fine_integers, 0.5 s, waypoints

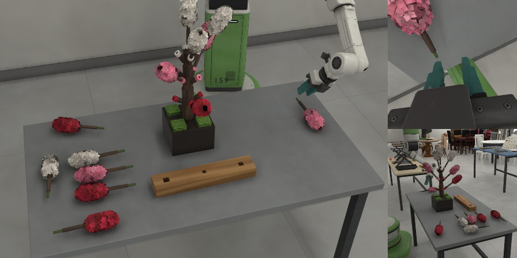R 428 275 818, -39 -44 -81, 29 -89 35, 32. Base. Camera 2104 -192 2005, -77 2 -63, 1 100 1
42771,27547,81836,26314,2922,-6345,3164,0,0,0

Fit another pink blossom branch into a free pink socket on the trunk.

41601,29602,78070,26371,2921,-6279,3164,-5,-4,-1
